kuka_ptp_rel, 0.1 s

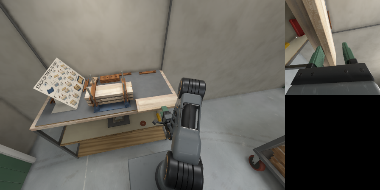R joints 26 55 139 -26 -101 -96, 454 -101 72, 100 0 -2, 2 -1 100, 54. Torso joints 497. Base. Head -12 46. Camera 20 150 727, 68 -14 -72, -20 -98 0

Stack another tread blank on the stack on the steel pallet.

PTP_REL {A1 -0.53, A2 0.79, A3 -0.82, A4 0.54, A5 -0.06, A6 0.17}
